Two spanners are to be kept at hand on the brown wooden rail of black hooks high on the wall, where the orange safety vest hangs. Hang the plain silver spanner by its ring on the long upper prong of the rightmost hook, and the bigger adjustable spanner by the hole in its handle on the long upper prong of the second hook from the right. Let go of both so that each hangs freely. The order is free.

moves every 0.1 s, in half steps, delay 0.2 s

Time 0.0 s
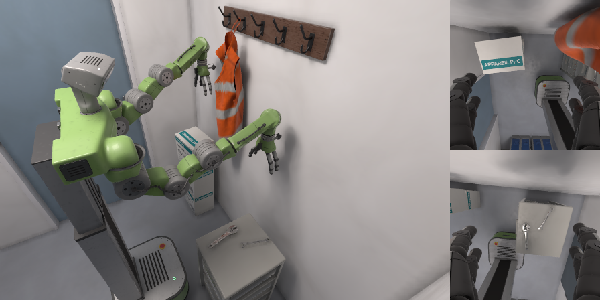C538 R553680459501600505561503421126t518426647i518574647m482574647r482426647e488639419 L469640585500600500551500414126t518574647i518426647m482426647r482574647e422600527

R497498497 L495500493
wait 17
Lt500499500i500501500m500501500r500499500
R498500494t500506500i500494500m500494500r500506500 L498504490501504497500t500494500i500506500m500506500r500494500
R498500490499500498500t500512500i500489500m500489500r500511500 L496508484504506494500t500488500i500512500m500512500r500488500
R498498488t500511500i500489500m500489500r500511500 L493512481507508495500t500489500i500511500m500511500r500489500
R498498490501502497500t500509499i500490499m500490499r500510499 L493518481507510495500t500491500i500511500m500511500r500489500
R500498487501502496500t500506500i500489500m500489500r500511500 L496522476509516490500t500494500i500511500m500511500r500489500
R498500482t500505500i500489500m500489500r500511500 L494528466512522487500t500495500i500511500m500511500r500489500
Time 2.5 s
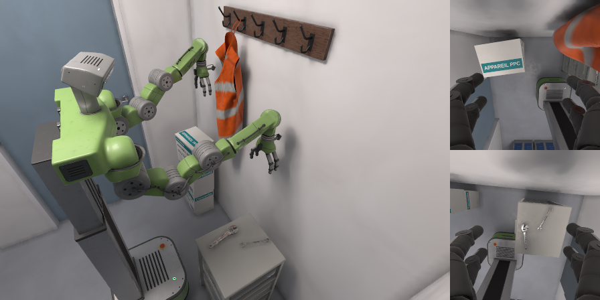C538 R553680458502600505561503421108t518438647i518562647m482562647r482438647e487640418 L469642583503600504546502411107t518562647i518438647m482438647r482562647e421610525

R497498480501502496500t500505500i500488500m500488500r500512500 L493532458516526486500t500495500i500511500m500511500r500489500
R497498475500502494500t500507500i500489497m500489497r500511497 L494536453520530484500t500493500i500511497m500511497r500489497
R501498472499502492500t500508499i500489492m500489492r500511492 L495542451524532483500t500492499i500511492m500511492r500489492
R501500468499502492500t500508500i500487486m500487486r500513486 L495548446526536484500t500492500i500512487m500512487r500488487
R502500463498504490500t500509497i500488487m500488487r500512487 L499552443529538485500t500491496i500512487m500512487r500488487
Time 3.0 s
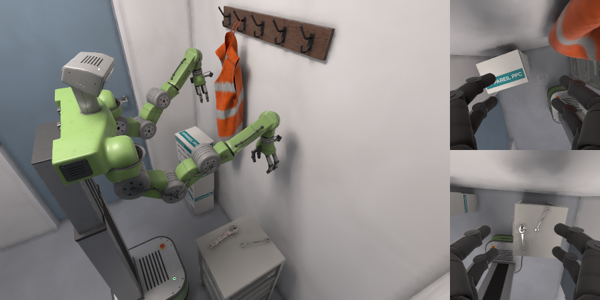C538 R554680453507600505559500419080t518448647i518544645m482544645r482456645e484643415 L469651574518597516526511404080t518551647i518456645m482456645r482544645e414637515

R502500459500504487500t500509493i500496493m500496493r500504493 L499554439529538487500t500491493i500504493m500504493r500496493
R503500454500504487500t500509490i500497497m500497497r500503497 L499560432534542488500t500491490i500503496m500503496r500497496
R502500448499506485500t500511487i500498499m500498499r500502499 L499566426536544489500t500489488i500502499m500502499r500498499
R503498444499506485500t500510495i500496498m500496498r500504498 L500570423537544491500t500490495i500504498m500504498r500496498
R504500445499506485500t500497502i500499499m500499499r500501499 L500572419538546493500t500503502i500501500m500501500r500499500
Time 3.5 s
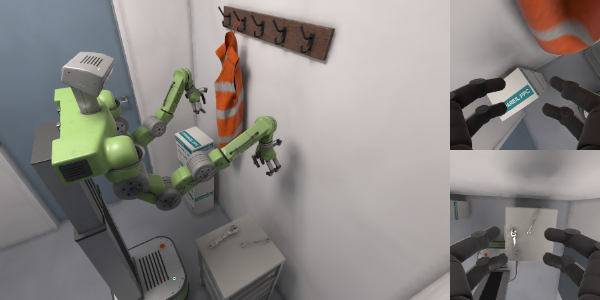C538 R555680444516599504557494418054t518462640i518531632m482531632r482469632e481648411 L469664560538587531498534406054t518538640i518468632m482468632r482532632e408666504

R504500445498506484500t500498500 L503574414537546495500t500502500
R502500446500506483500t500501496 L506578406536546500500t500499495
R502498446500506483500t500505495i500499500m500499500r500501500e488518485 L509578401535546502500t500495496i500501500m500501500r500499500e433580422
R504500445499506485500t500506498i500491498m500491498r500509498 L512576398529548504500t500494498i500510497m500510497r500490497
R503500444501504485500t500498500i500500501m500500501r500500501 L514574397524548508500t500502500i500501500m500501500r500500499
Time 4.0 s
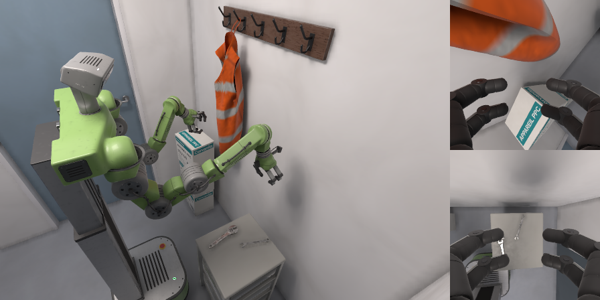C538 R557680430531595503550486415046t518467633i518529630m482529630r482471630e474657403 L470683538557572539466564431046t518532633i518471631m482471631r482529631e396699486

R504500445500504483500t500500499i500502501m500502501r500498501 L518572396519546512500t500500499i500498500m500498500r500502500
R504500445500506483500t500500499 L519570395519544517500i500495501m500495501
R502500448501506485500 L521568394518542519500r500502501
R502500446501506485500 L523566394516540522500
R504500445500506483500 L525564393518540525500
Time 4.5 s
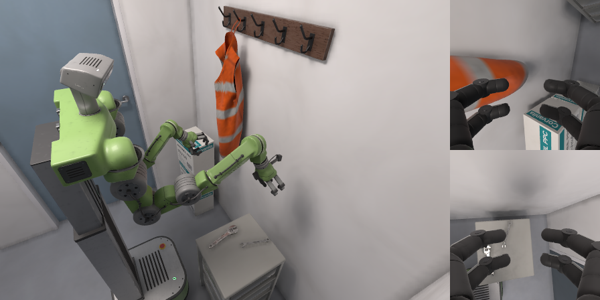C538 R559680413546589501543479412042t518471630i518528631m482528631r482472631e467667395 L475704507566570528436571472042t518529631i518472630m482472630r482528630e379711470

R504500445500504483500 L525562393517540528500
R504500445501504485500e498550482 L526562391513540531500e514496497
R504502445501506485500e498548482 L529558392512540534500
R504502447501506485500 L531556391511540536500
R503500450501504485500 L531556391509540537500
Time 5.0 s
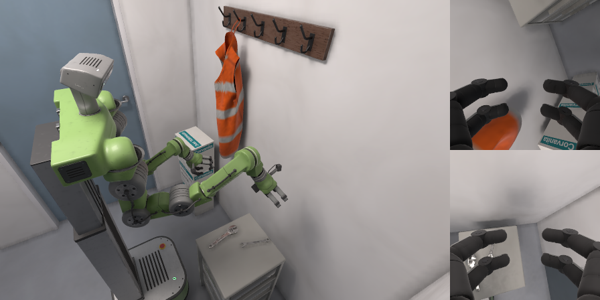C538 R560680399558581500536474410042t518471630i518529631m482529631r482471631e464678389 L482722478554582518416553510042t518529630i518471630m482471630r482529631e384710468

R502498453501504485500 L531558391507542538500
R501500455502504487500 L531556391505544537500
R500500460502504489500 L531556391500544536500
R501498468502502489500 L529556392498544535500
R501498472500502489500 L528554396497542533500
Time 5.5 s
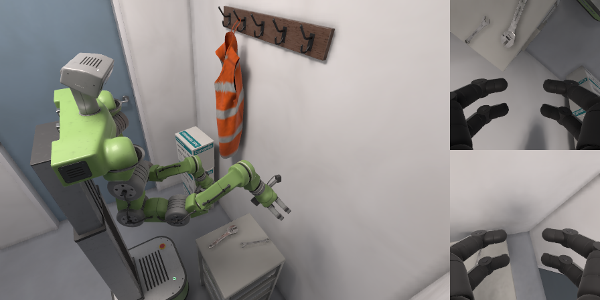C538 R562680387568574498529471409042t518471630i518529631m482529631r482471631e460683385 L490737451531594511413524544042t518529630i518471630m482471630r482529631e400706462

R500498477499502492500 L526548408496538529500
R498500482500502494500 L523538422494532524500
R497498486 L516528445493524515500
R497496491501500497500 L509516467493514509500
L502506487
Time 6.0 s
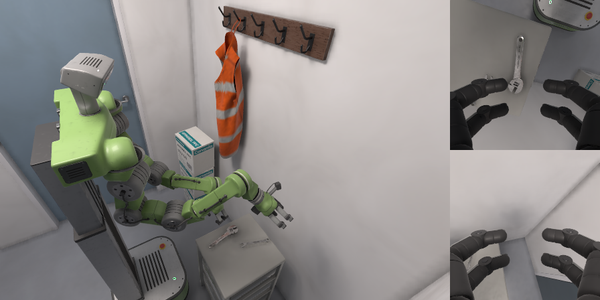C538 R563681379574568498524470408042t518471630i518529631m482529631r482471631e457687382 L497752423503600503433500574042t518529630i518471630m482471630r482529631e424694449

L499500498497502499500
hold
R498498501
hold
hold
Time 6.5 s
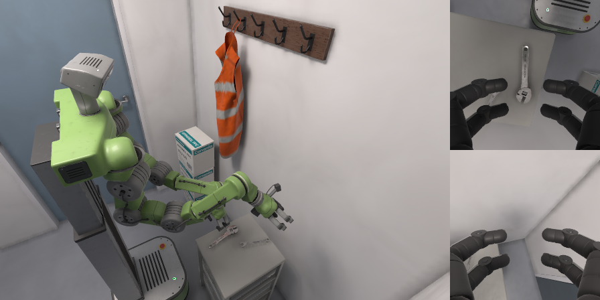C538 R563680378574567498524470408042t518471630i518529631m482529631r482471631e457687382 L498753420500600500436500577042t518529630i518471630m482471630r482529631e426693448

R496496499
L496498501
hold
R496498501
hold
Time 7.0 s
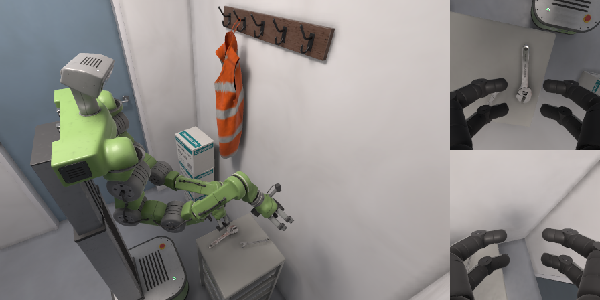C538 R563680378574567498524470408042t518471630i518529631m482529631r482471631e457687382 L498753420500600500436500577042t518529630i518471630m482471630r482529631e425694448

hold
R496504501e501506502 L498504501e504504499
R496518501e500520500 L498518501e504518499
R496532501e500536500 L496534501e502532499
R498546501e500544500 L496546501e502540499
R498548501e498546501 L498550501e502542499
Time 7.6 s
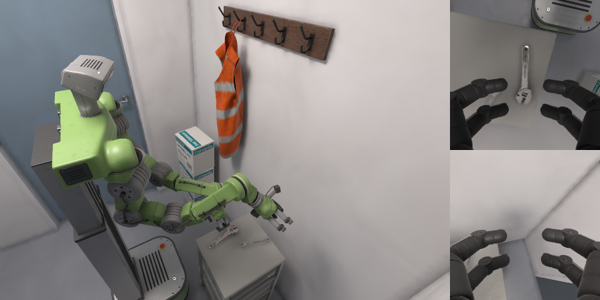C538 R563684378574567498524470408042t518471630i518529631m482529631r482471631e457691382 L498758420500600500436500577042t518529630i518471630m482471630r482529631e425697448

R498546501e498546501 L498546501e504542499
R496540501e500544500 L498540501e502542499
R496542499e500544500 L498540501e502544499
R496542499e502544499 L498542501e502544499
R498540501e503544501 L496540501e502544499
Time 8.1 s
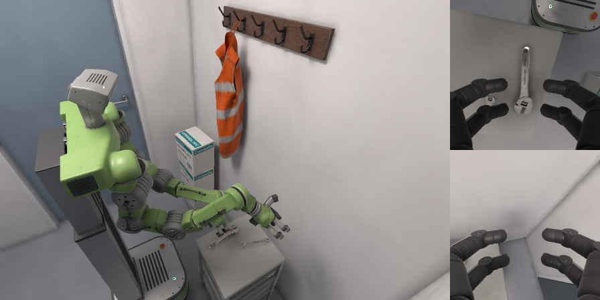C538 R563697378574567498524470408042t518471630i518529631m482529631r482471631e456703382 L498770420500600500436500577042t518529630i518471630m482471630r482529631e425709448

R498534501e504540501 L496536501e502542499
R498524501e506532500 L497524499e504534499
L497510499
R496498501
hold
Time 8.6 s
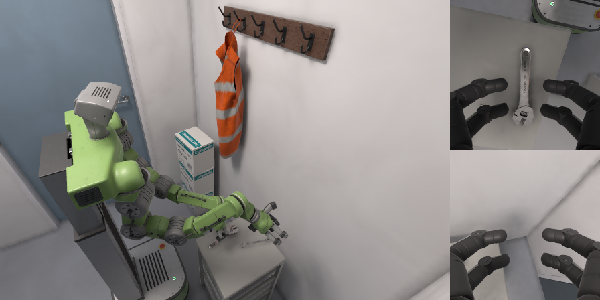C538 R563705378574567498524470408042t518471630i518529631m482529631r482471631e457712382 L498778420500600500436500577042t518529630i518471630m482471630r482529631e425718448

hold
hold
L501514504t500496500i500503500m500503500r500497500
L506532506t500497499i500503499m500503499r500497499
L510550509t500494498i500508497m500508497r500492497
L512562510500502500500t500501500i500501500m500501500r500499500
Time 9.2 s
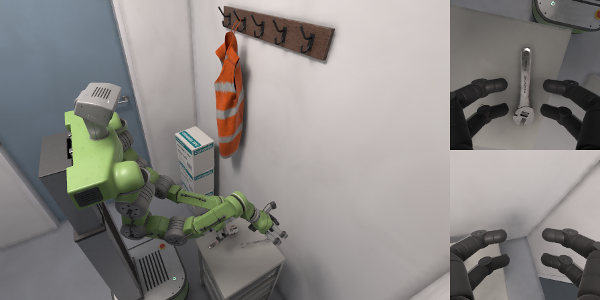C538 R563705378574567498524470408042t518471630i518529631m482529631r482471631e457712382 L498780420500600500436500577039t518527630i518472630m482472630r482528631e426719448

L508568510t500498500i500505499m500505499r500495499
L505562507t500501502i500499502m500499502r500502502
L501550504t500499500i500503500m500503500r500498500
L499536503t500501500i500498501m500498501r500502501
L498526501
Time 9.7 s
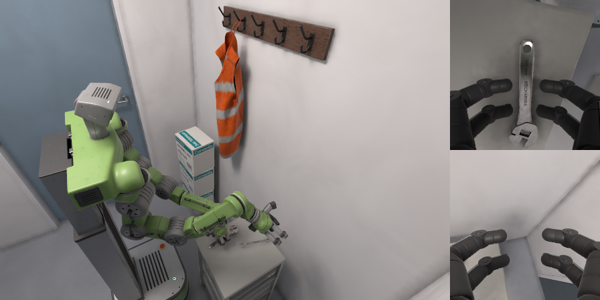C538 R563705378574567498524470408042t518471630i518529631m482529631r482471631e457712382 L501797422499600500437499578032t518525631i518477630m482477630r482523630e430719448

L498516501
L498508501
hold
hold
Lt500496501i500502501m500502501r500498501
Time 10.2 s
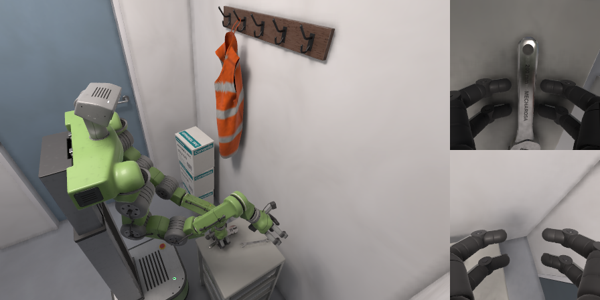C538 R563705378574567498524470408042t518471630i518529631m482529631r482471631e457712382 L501802422500600500437500578034t518525630i518476630m482476630r482524630e431719448

Lt500494501i500504501m500504501r500495501
Li500505500m500505500r500495500
L496500501t500497500i500505500m500505500r500495500
Lt500498500i500505500m500505500r500495500
Lt500498500i500505500m500505500r500495500
Lt500497500i500505500m500505500r500498500
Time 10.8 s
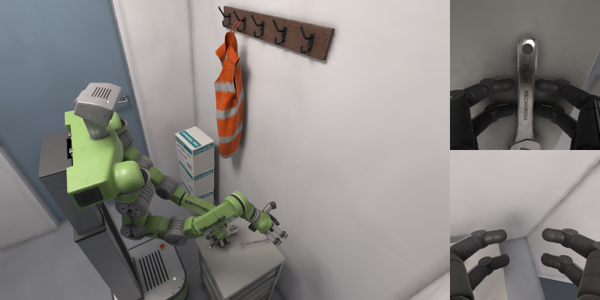C538 R563705378574567498524470408042t518471630i518529631m482529631r482471631e457712382 L501802422500600500437500578024t518520631i518480630m482480630r482520631e431719448

Lt500499500i500499500m500499500r500501500
Lt500497497i500507496m500507496r500492496
Lt500493495i500513492m500513492r500485492
Lt500489493i500519489m500519489r500481489
Lm500517490r500482490
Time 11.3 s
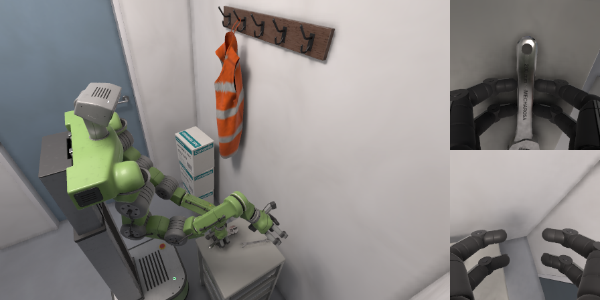C538 R563705378574567498524470408042t518471630i518529631m482529631r482471631e457712382 L501802422500600500437500578018t518518630i518484630m482484630r482517630e431719448

Lt500490495i500516492m500517491
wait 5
L497496499
hold
hold
hold
L499476503
L499454503
L498432505501494496500
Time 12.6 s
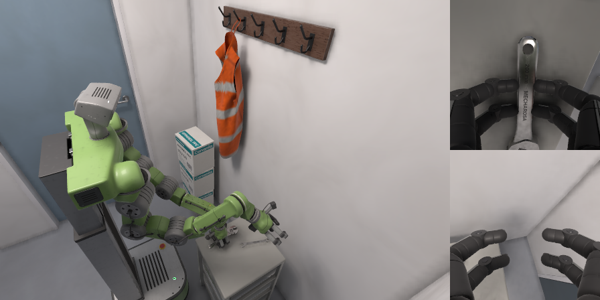C538 R563705378574567498524470408042t518471630i518529631m482529631r482471631e457712382 L501802422500600500437500578016t518517630i518485629m482485630r482516630e431719448

L497414510499488492500
L495400517496476484500
L494394525494464479500
L494396532490456474500
R496498501 L496396536487452471500e449518525
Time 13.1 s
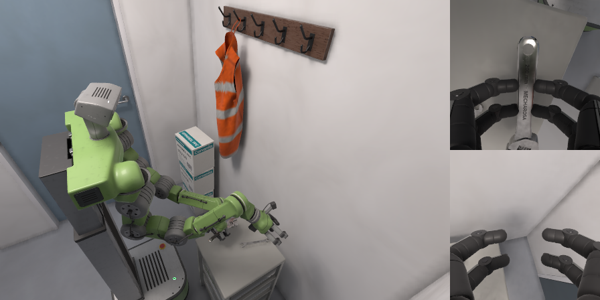C538 R563705378574567498524470408042t518471630i518529631m482529631r482471631e457712382 L501781425509600498428507569016t518517629i518485629m482485630r482516630e421722452

R498506505 L497400537483450470500e453520523
R497514510502502499500 L497400537480450469500
R497522516504502499500 L496400536477450472500
R497530520504500499500 L496400536475452473500
R496540525504500501500 L498400535473452473500
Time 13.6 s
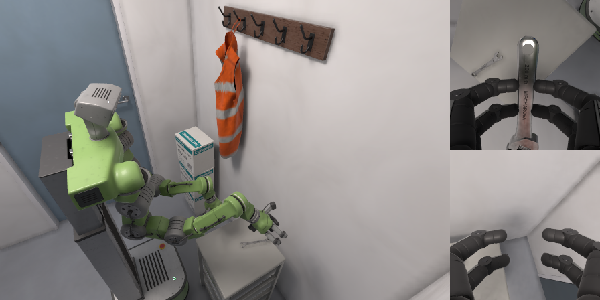C538 R563707379574567498524471407042t518471630i518529631m482529631r482471631e456714382 L501754434537593493412537528016t518517629i518485629m482485630r482516630e408726459

R496546529506500500500 L500400534470452477500
R496556536508500499500 L501396533469454479500
R497560537508500499500 L503396533467454480500
R497562539511500500500 L505394532464454483500
R495562540511500500500 L507392531463454486500
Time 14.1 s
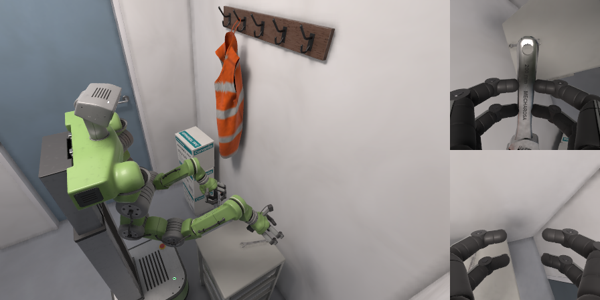C538 R563720387574567502523476406042t518471630i518529631m482529631r482471631e451721384 L502727443560580490421556477016t518517629i518485629m482485630r482516630e404723462

R495564540508500499500 L508392529462456488500e527464503
R497564539508500499500 L510392526460456489500e531460504
R497562539510502503500 L512390528459456492500e539452503
R497560539509502507500 L513390525459458493500
R498562541506500517500 L515390524457458494500
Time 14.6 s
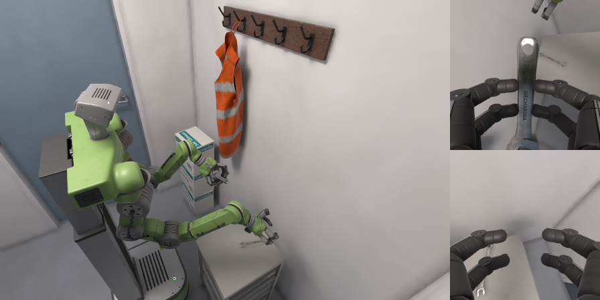C538 R563738398574567507523485404042t518471630i518529631m482529631r482471631e446727386 L505698451572568491447546429016t518517629i518485629m482485630r482516630e411712464

R500560540503502525500 L517386524457456494500t500491496m500517490
R499554539500502530500 L520380525458456496500
R500550536500502534500 L525376523463456497500
R499548532498502535500 L529372521466458495500
R500544530496502536500e532488512 L534372517473458495500e554394489
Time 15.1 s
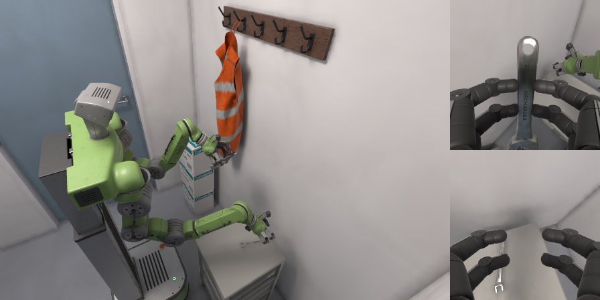C538 R563754408559580508523493403042t518471630i518529631m482529631r482471631e454725390 L511668458578563495483514402016t518517630i518485629m482485630r482516630e422690464

R500540530496502536500e532494512 L538372516479460495500e555392482
R502538529496504536500 L541372513485460493500
R503538526496504536500 L545376512491462493500
R501534525495502534500 L550376508497466492500
R497528522496502529500 L551382505504468492500
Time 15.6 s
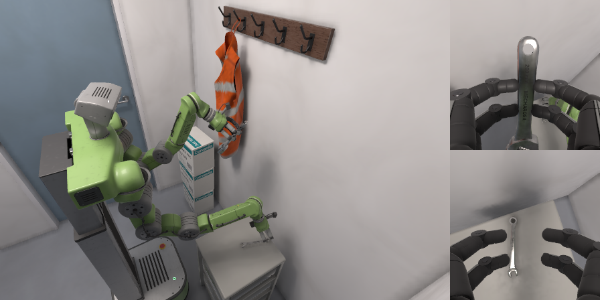C538 R563767416531595504522497402042t518471630i518529631m482529631r482471631e471718395 L522634462579560512520493402016t518517630i518485629m482485630r482516630e435660459

R498522518498502524500 L551388505508470493500
R498518513499502520500 L546402503512474493500
R500514511497502516500 L540416500514480493500
R497510510498502511500 L533432499512484493500
R496508508499500509500 L526446501511488494500
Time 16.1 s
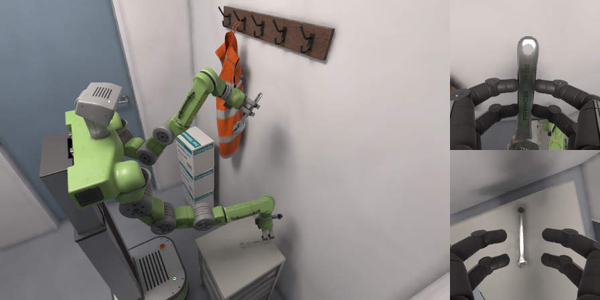C538 R563775421507600501520499402042t518471630i518529631m482529631r482471631e484709400 L536606465575556536546496411016t518517630i518485630m482485630r482516630e440627453

R498504505500500506500 L515466501507494495500
R497500503 L504486499m500518489
L499498498502500499500
Re505486502
hold
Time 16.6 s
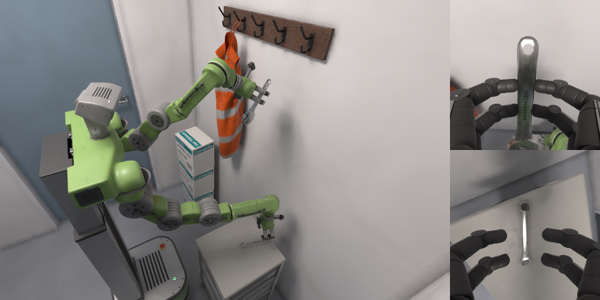C538 R562777422500600500520500402042t518471630i518529631m482529631r482471631e488706401 L542596465573551545553499415016t518517630i518485630m482485630r482516630e439614451

hold
hold
hold
hold
R496496499
hold
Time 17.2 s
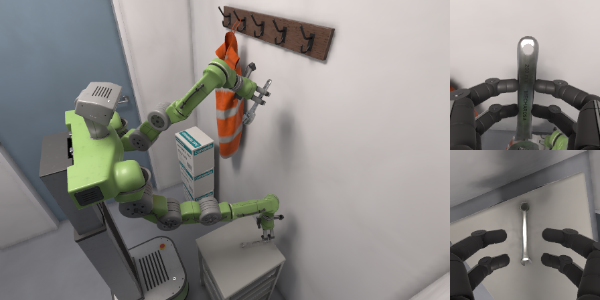C538 R562777422500600500520500402042t518471630i518529631m482529631r482471631e488704402 L542596465573551545553500415016t518517630i518485630m482485630r482516630e439615451

R496496499
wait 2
R492512501t500505500i500497500m500497500r500503500
R485532499t500507500i500495500m500495500r500505500
R478552497i500495500m500495500r500505500
R478562497500502500500i500495500m500495500r500505500
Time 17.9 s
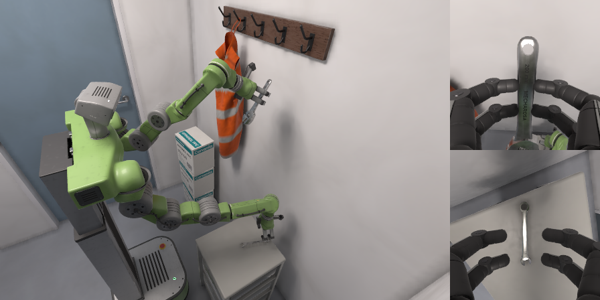C538 R562779422500600500520500402038t518474630i518527631m482527631r482473631e487706401 L542596465573551545553500415016t518517630i518485630m482485630r482516630e439615451

R478568499
R485564499t500501500
R491552499t500499500i500496499m500496499r500504499
R496538499i500499500m500499500r500501500
R496524501t500500499i500498499m500498499r500502499
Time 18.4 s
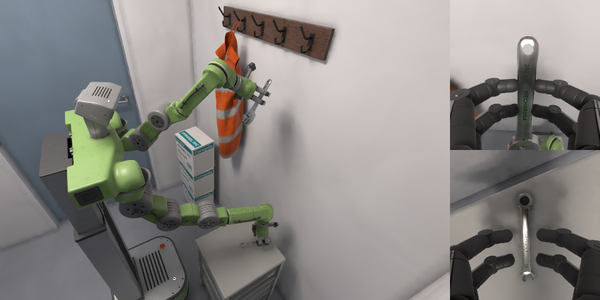C538 R557796422499600500519500402027t518478630i518521630m482521630r482479630e486711401 L542596465573551545553500415016t518517630i518485630m482485630r482516630e439615451

R496514499t500501500i500501500m500501500r500499500
R496506499 L492498501
hold
hold
hold
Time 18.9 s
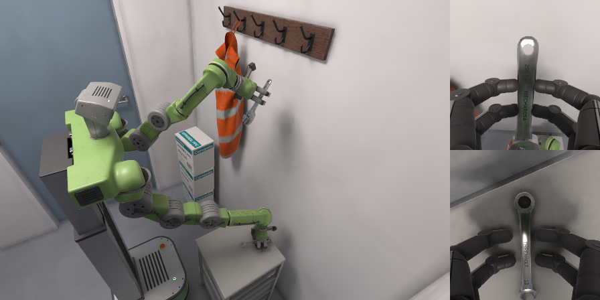C538 R557802422500600500519500402026t518478630i518520630m482520630r482480630e488711402 L542596465573551545553500415016t518517630i518485630m482485630r482516630e439615451

Rt500505501i500496501m500496501r500504501
hold
Rt500505500i500495500m500495500r500505500
Rt500503500i500495500m500495500r500505500
Rt500503500i500495500m500495500r500505500
Rt500503500i500495500m500495500r500505500
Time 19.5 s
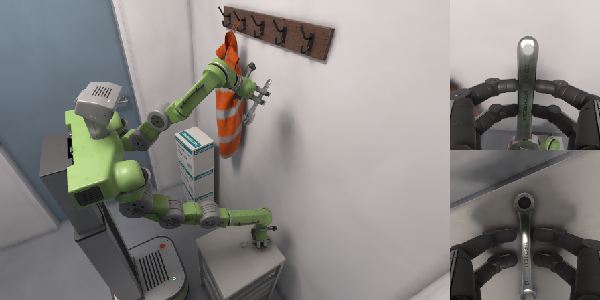C538 R557802422500600500519500402016t518484631i518516631m482516631r482484631e488711402 L542596465573551545553500415016t518517630i518485630m482485630r482516630e439615451

Rt500503500i500495500m500495500r500505500
Rt500504500i500499500m500500499r500500499
Rt500500499i500497498m500497498r500503498 Li500515493m500518488r500482489
Rt500502497i500495496m500494496r500506496
Rt500501498r500506497
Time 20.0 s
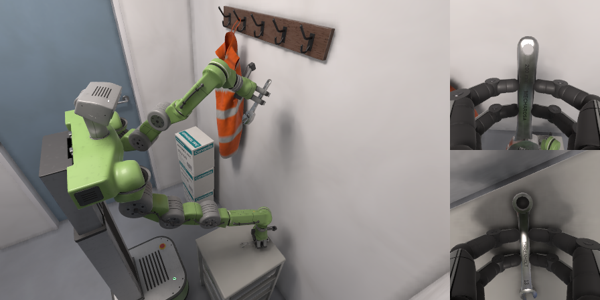C538 R557802422500600500519500402009t518487631i518512631m482513631r482487631e488711402 L542596465573551545553500415016t518517630i518485630m482485630r482516630e439615451

Ri500495498m500495498
Ri500496499r500505498
hold
hold
R496496499 L494496502
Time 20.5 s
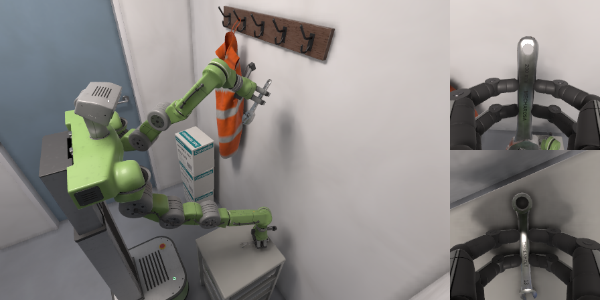C538 R557802422500600500519500402008t518487630i518511630m482512630r482488630e488711402 L542596465573551545553500415016t518517630i518485630m482485630r482516630e439615451

R496490499e504492501 L494490502e503494501
R497478499e505478502 L492480503e504484501
R498464501e505464502 L494470500e503472501
R496456501e505454502 L492458501e501458502
R496448499e505448502 L492452501e501452502
R496440499e503446501 L492444501e497440503
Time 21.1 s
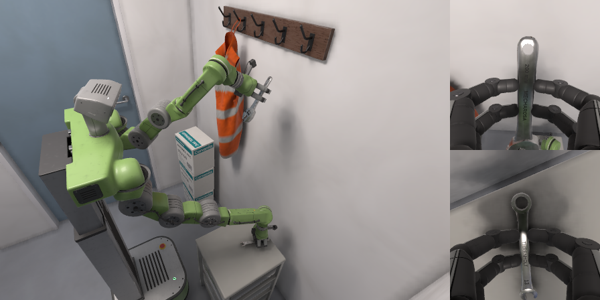C538 R557797422500600500519500402008t518487630i518510630m482512630r482488630e488705402 L542591465573551545553500415016t518517630i518485630m482485630r482516630e440609451

R496496499e510486503 L494498500e506504500
Re505518502 Le503524501
hold
R503490501 L493492505
hold
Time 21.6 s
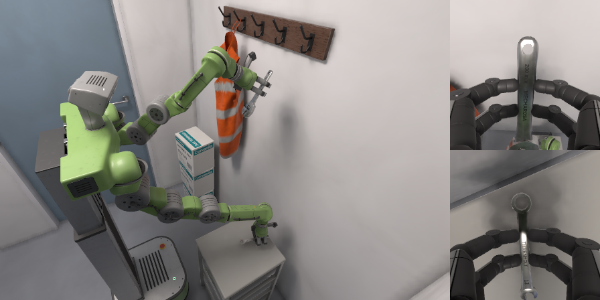C538 R556794422500600500519500402008t518487630i518510630m482512630r482488630e488702402 L542588465573551545553500415016t518517630i518485630m482485630r482516630e440607451

hold
R495486498501500497500 L488498507
R494474496502498493500 L483500517e509520507
R492456495503496486500 L476500532e512530515
R488438491504494482500 L467498544499500503500i500516492e507530521
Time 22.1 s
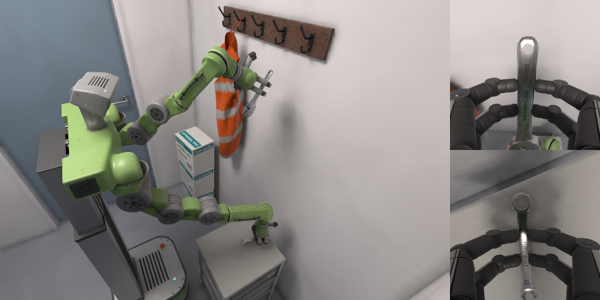C538 R557792422501600501519500402008t518487630i518510630m482512630r482488630e484705401 L541587466573551545553500415016t518517630i518485630m482485630r482516630e440609452

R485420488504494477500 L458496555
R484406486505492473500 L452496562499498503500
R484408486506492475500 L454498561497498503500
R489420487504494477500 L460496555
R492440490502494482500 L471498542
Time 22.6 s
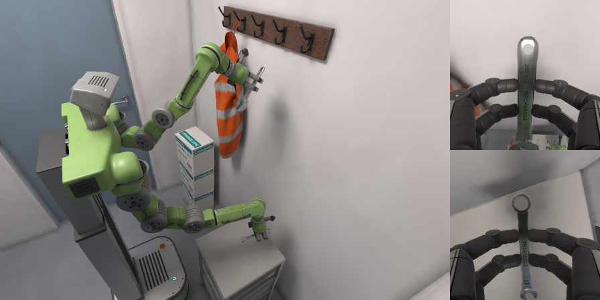C538 R555775419519598505524500403008t518487630i518510630m482512630r482488630e468713396 L534587477573552545553500415016t518517630i518485630m482485630r482516630e442616457

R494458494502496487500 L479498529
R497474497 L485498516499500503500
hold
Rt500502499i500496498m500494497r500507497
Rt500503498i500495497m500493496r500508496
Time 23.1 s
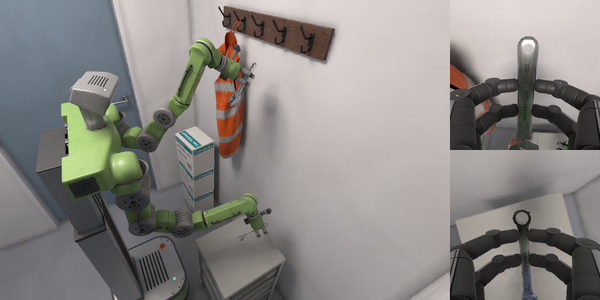C538 R554761417533594509528499404008t518487630i518510630m482512630r482488630e459715393 L527587487572553545553500415016t518517630i518485630m482485630r482516630e440618463

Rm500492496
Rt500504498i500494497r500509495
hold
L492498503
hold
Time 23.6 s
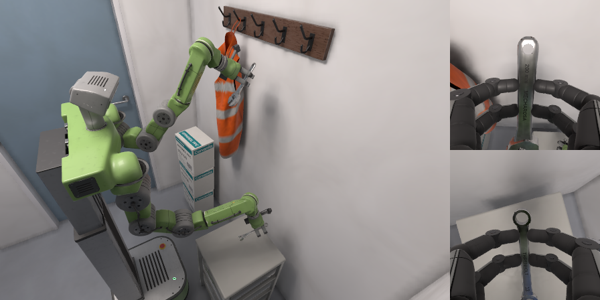C538 R554761417533594509528499404008t518487630i518510630m482511630r482488631e460715393 L527587487572554545553500415016t518517630i518485630m482485630r482516630e440618463

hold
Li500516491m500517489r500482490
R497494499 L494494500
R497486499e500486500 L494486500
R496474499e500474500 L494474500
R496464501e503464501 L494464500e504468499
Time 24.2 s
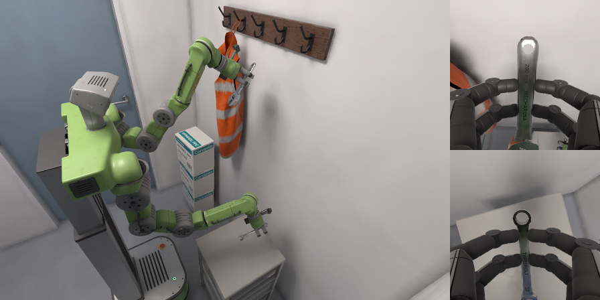C538 R554760417533594509528499404007t518487630i518510630m482511630r482488631e459714393 L527587488572554545553500415016t518517630i518485630m482485630r482516630e440617463

R496456501e503456501 L494456500e504460501
R498446501e503446501 L494448500e504448501
R498438501e503444501 L494438502e500438500
R496436499e503446501 L494434502e496434501
R496444499e503450501 L494446500e498444501
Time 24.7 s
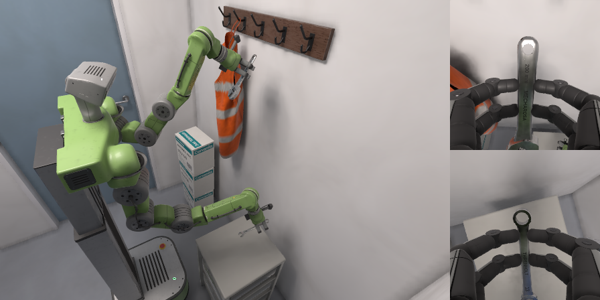C538 R554749417533594509528499404007t518487630i518510630m482511630r482488631e459702393 L527576488572554545553500415016t518517630i518485630m482485630r482516630e441605463

R498452501e503454501 L494454500e500454500
R498454501e503456501 L496456499e500456500
R498454501e503456501 L496454501e500454500
R496454501e503456501 L496452501e500454500
R496454501e503456501 L494452500e501454502
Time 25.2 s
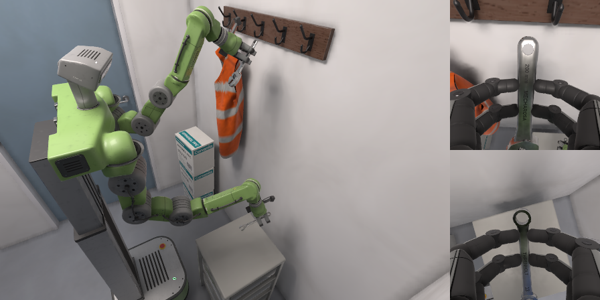C538 R554735417533594509528499404007t518487630i518510630m482511630r482488631e460689393 L527562488571554545553500415016t518517630i518485630m482485630r482516630e440592463

R496454499e503456501 L492454501e500456500
R497456499e503456501 L494456500e501458502
R498454501e503456501 L494456502e501456502
R498458501e503458501 L496458501e503458501
R496456501e503458501 L494458500e500458500
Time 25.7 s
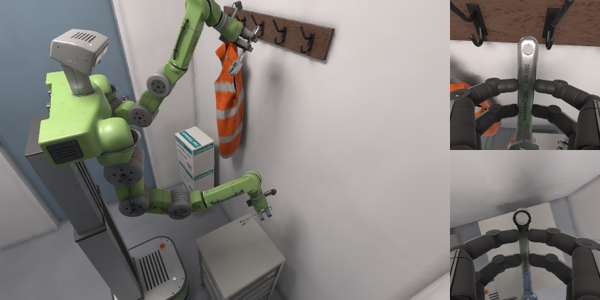C538 R554725417533594509528499404007t518487630i518510630m482511630r482488631e459680393 L527551488572554545553500415016t518517630i518485630m482485630r482516630e440582463

R496456501e503458501 L494458500e500458500
R496456499e503458501 L494458500e500458500
R496462499e502460499 L494462500e503462501
R498472501e500464500 L494470500e504474501
R498484501e503478501 L494482502e504484501
